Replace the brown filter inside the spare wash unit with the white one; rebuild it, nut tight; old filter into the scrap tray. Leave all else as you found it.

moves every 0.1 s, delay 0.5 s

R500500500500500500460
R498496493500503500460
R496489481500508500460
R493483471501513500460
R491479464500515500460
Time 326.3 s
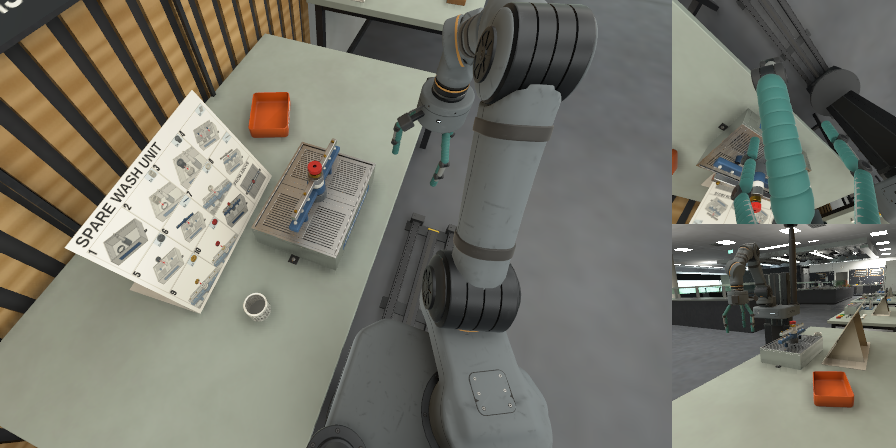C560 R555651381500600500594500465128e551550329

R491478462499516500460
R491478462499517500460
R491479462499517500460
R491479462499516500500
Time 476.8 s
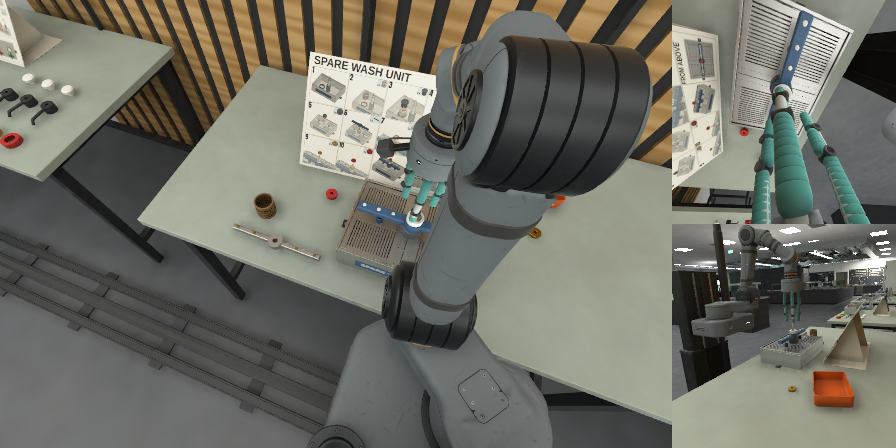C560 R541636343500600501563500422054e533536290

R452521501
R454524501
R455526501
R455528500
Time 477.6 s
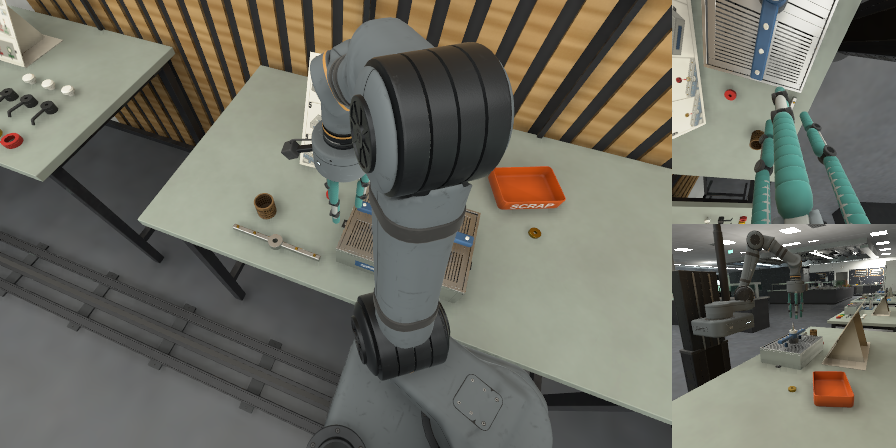C560 R500645343501600499563498422054e514540296

R461535501
R463536501
R470533500
R480527500
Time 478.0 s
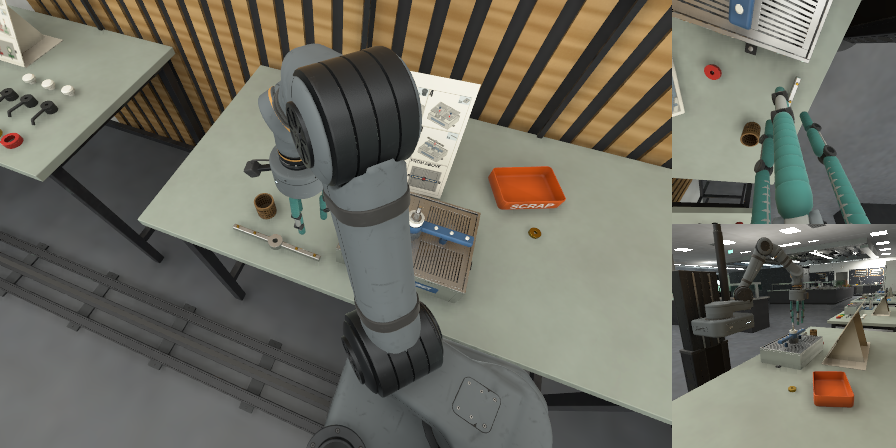C560 R482658343501600499563498422054e502547303

R489517501501500502500
R496507501
hold
hold
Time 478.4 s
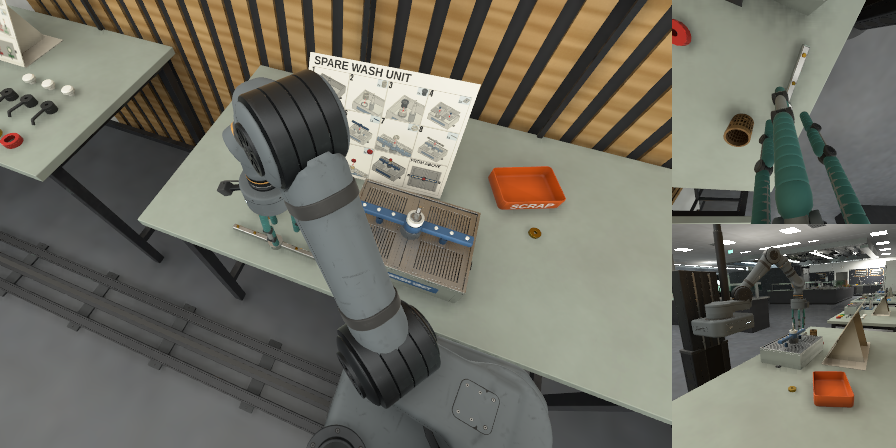C560 R466675343501600499563498422054e489557309

hold
R500508501
R500516500500501500500
R500518500
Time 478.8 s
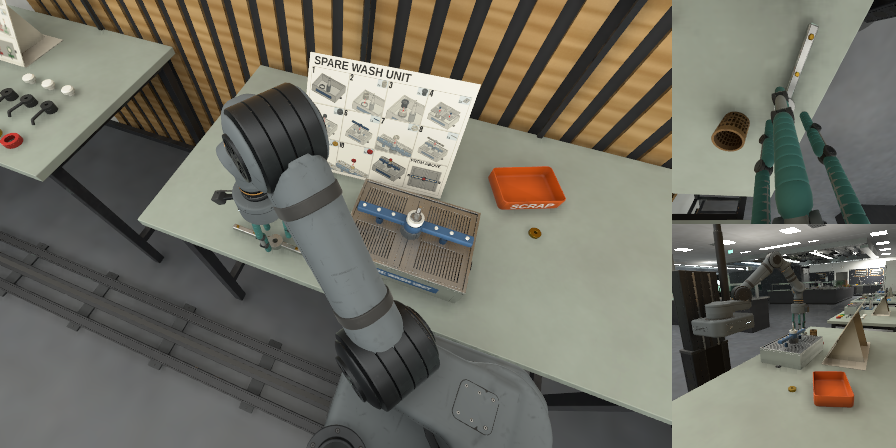C560 R464678343500600500563500422054e486560311

R500514500500501500500
R500508500
hold
hold
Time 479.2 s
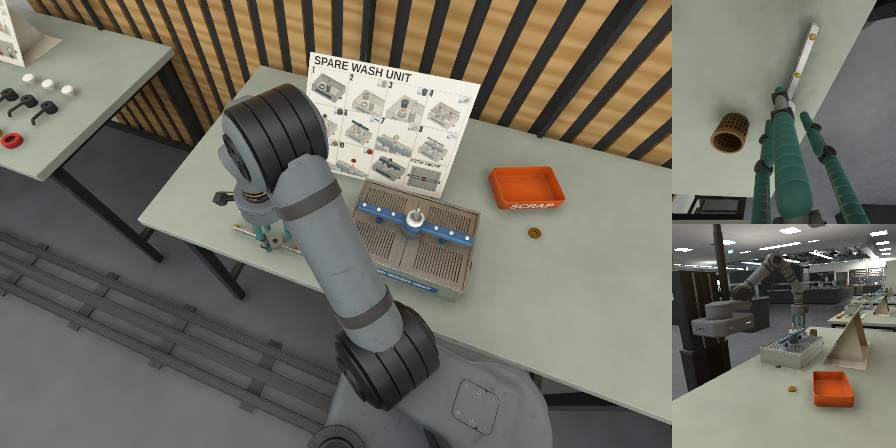C560 R464681343500600500562500422054e486562312

hold
R500500500500500500460
R500500500500500500460
R500500500500500500460
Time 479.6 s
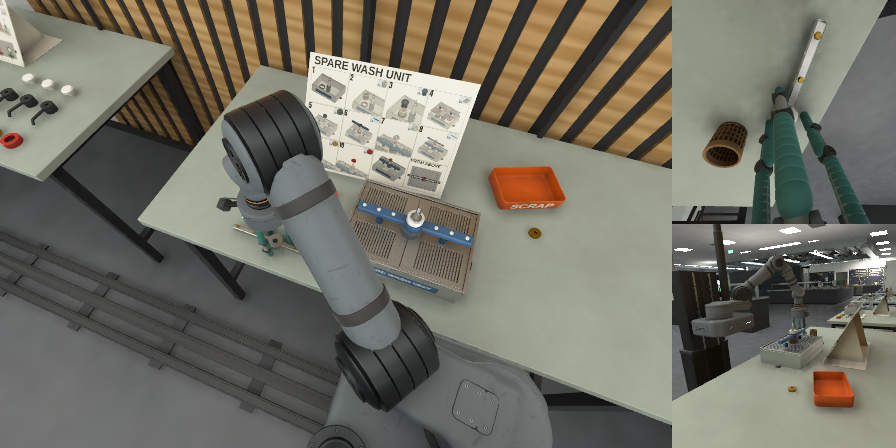C560 R464685343500600499561500421054e485565314

R500500500500500500460
R500500500501500500461
hold
R499500500500500500500
hold
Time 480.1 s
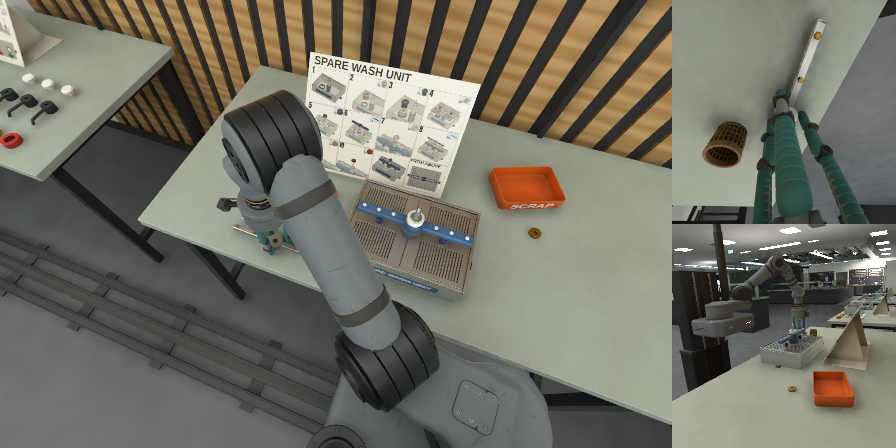C560 R464685343500600499561500421039e485565314

R500493500
R500481500
R503467500
R508456500
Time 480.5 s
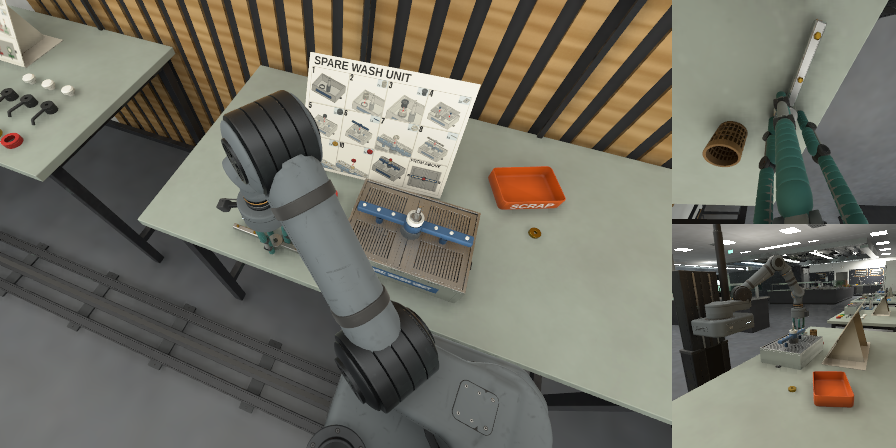C560 R464685343500600500561500421038e484565313

R516452500
R525454500
R533459500
R539463499
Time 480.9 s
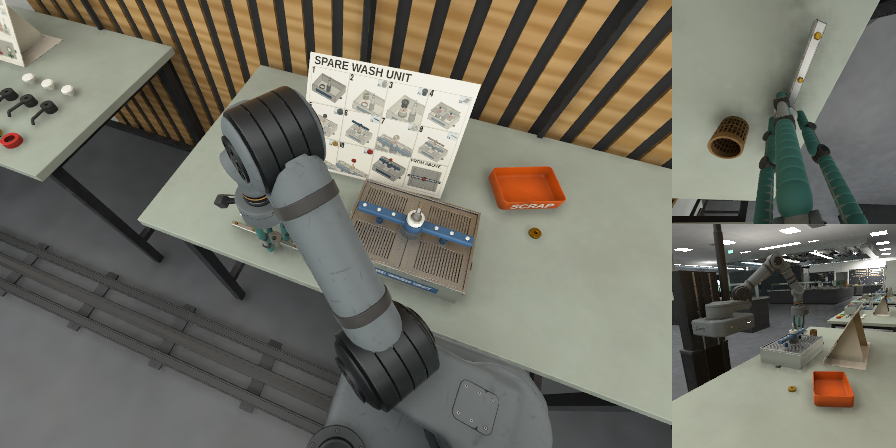C560 R464677343500600500562501421038e487560310

R543467499499500499500
R545470500e527486484
R547474500
R549476499
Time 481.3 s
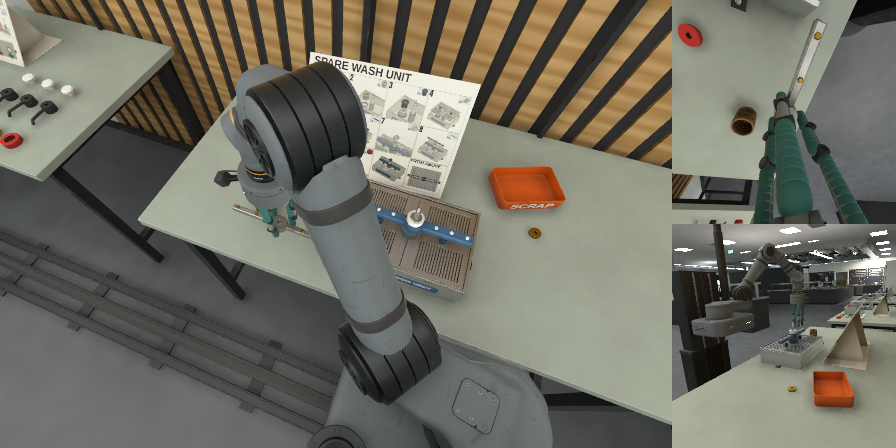C560 R474657344499600501562501421038e499548303

R550479500499499499500
R551480500
R552482500
R553484499
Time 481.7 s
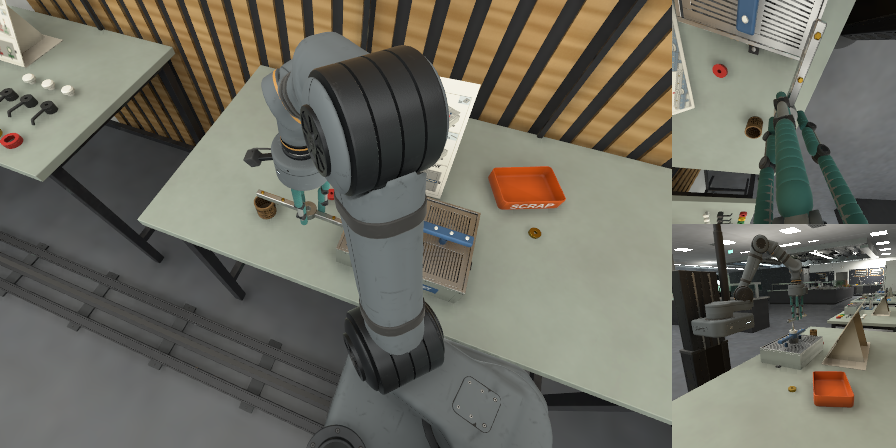C560 R495643343499600501562501421038e511541295

R553487499
R553490500
R552494500
R548499500
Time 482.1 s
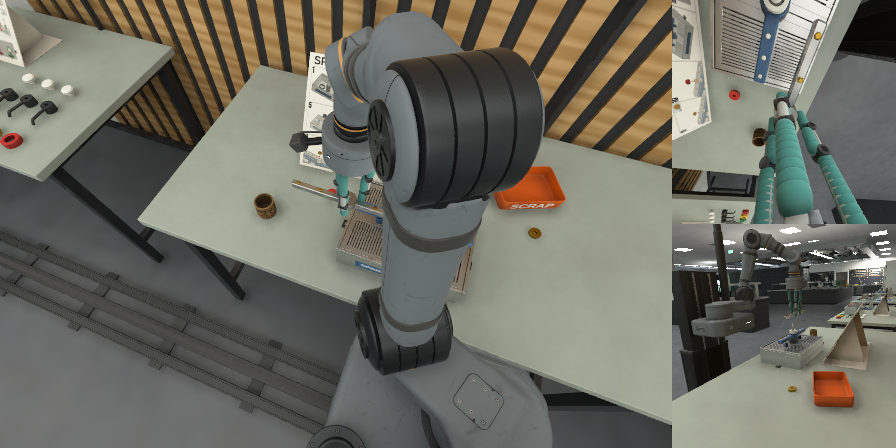C560 R514635343499600500563501422038e523537289

R536509500
R520522500500499499500
R506529500
R500527500
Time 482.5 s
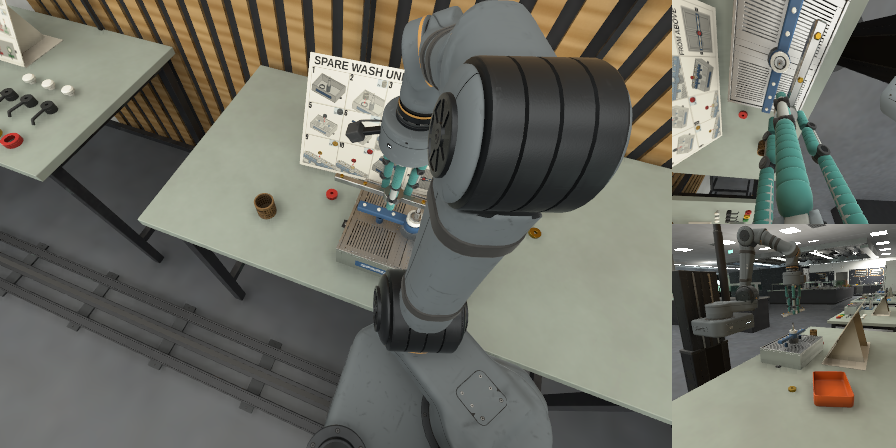C560 R539631343499600500563501422038e532536288

R499519500
R500508500
hold
hold
